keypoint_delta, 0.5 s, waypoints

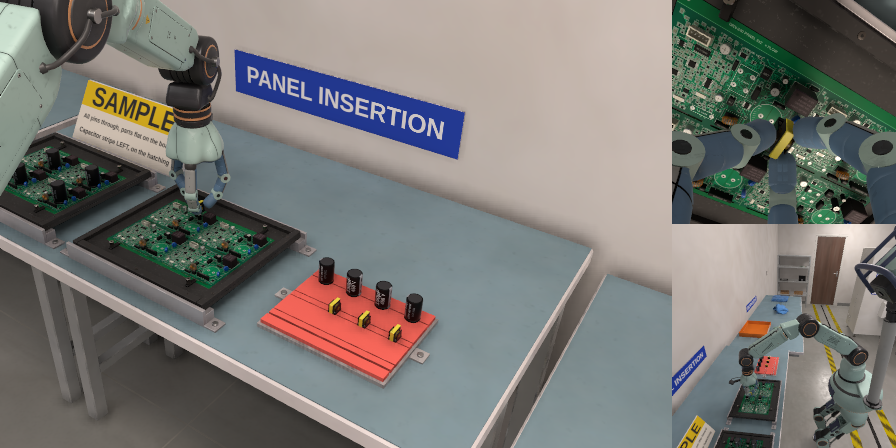R -207 607 1009, 0 100 -1, 84 0 -54, 14, tips 0 -14 146, 14 7 146, -14 7 146. Base. Camera 682, 2 54 84, 100 -4 0

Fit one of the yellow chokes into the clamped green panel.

R472519524513500496490500511t500508496i487494493m513493493
